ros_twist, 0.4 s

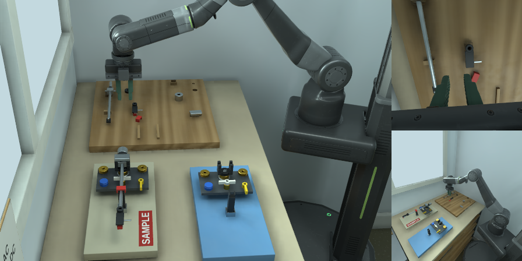R 685 222 102, 0 0 -100, -94 -35 0, 23. Base. Camera 162 1512 888, 18 -81 -55, -97 -24 4

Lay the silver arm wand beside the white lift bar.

twist: {linear: {x: 0.183, y: -0.160, z: -0.035}, angular: {x: 0.00, y: 0.00, z: 0.00}}
gripper: {position: 0.023}
cmd_vel: {linear: {x: 0.000, y: 0.000}, angular: {z: 0.000}}
